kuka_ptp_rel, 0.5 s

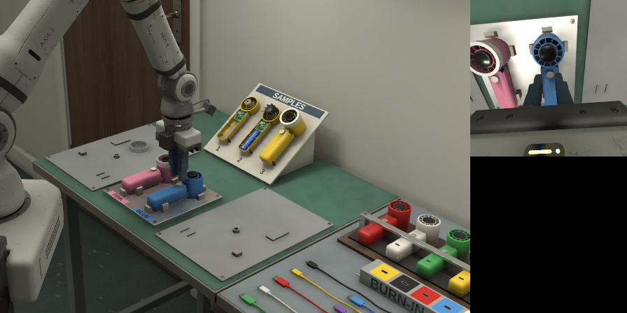R joints 47 40 116 0 25 1, 384 -345 75, 0 0 -100, -74 -67 0, 19. Torso joints 550. Base. Camera -1230 -451 942, 89 -1 -45, 0 -100 2

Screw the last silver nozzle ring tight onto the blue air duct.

PTP_REL {A1 -9.39, A2 1.32, A3 -6.56, A4 0.01, A5 5.08, A6 -20.92}
GRIP(60.9)
